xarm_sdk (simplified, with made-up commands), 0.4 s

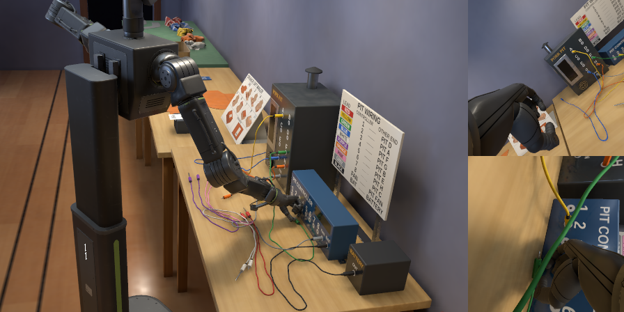R 466 -416 19, 18 -72 -67, 97 25 0, 9, tips 15 24 90, 14 55 92, 6 36 63, -8 34 56, -18 33 50. L 401 299 353, 29 -17 -94, -82 47 -34, 13, tips 14 -22 90, 14 -58 92, 5 -37 62, -8 -34 55, -18 -33 50. Base. Camera -832 -1374 994, 64 65 -42, 73 -68 5
right.set_servo_cartesian([465.5, -415.7, 19.4, -179.8, 48.2, 104.6])
right.set_gripper_position(91)
right.move_thumb(14.7, 24.3, 90.5)
right.move_index(14.5, 54.8, 91.6)
right.move_middle(5.6, 36.2, 62.6)
right.move_ring(-8.2, 33.6, 55.9)
right.move_little(-18.0, 33.0, 50.2)
left.set_servo_cartesian([400.9, 299.0, 353.2, -160.4, -0.1, -120.1])
left.set_gripper_position(138)
left.move_thumb(14.3, -21.5, 90.5)
left.move_index(14.3, -57.6, 91.6)
left.move_middle(5.4, -36.7, 62.2)
left.move_ring(-8.0, -34.0, 55.1)
left.move_little(-17.8, -32.9, 50.3)
base.move(0.0, 0.0, 0.0)

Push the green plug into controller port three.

right.set_servo_cartesian([465.4, -415.7, 13.7, -179.8, 48.2, 104.4])
right.set_gripper_position(137)
right.move_thumb(14.7, 20.9, 90.5)
right.move_index(14.3, 56.5, 91.6)
right.move_middle(5.6, 36.1, 62.7)
right.move_ring(-8.2, 33.6, 56.0)
right.move_little(-17.6, 32.3, 49.6)
left.set_gripper_position(141)
left.move_thumb(14.4, -21.4, 90.5)
left.move_index(14.3, -57.9, 91.6)
left.move_middle(5.4, -36.4, 62.0)
left.move_ring(-8.0, -33.9, 54.8)
left.move_little(-17.7, -33.0, 50.3)
base.move(0.1, -0.1, 0.0)
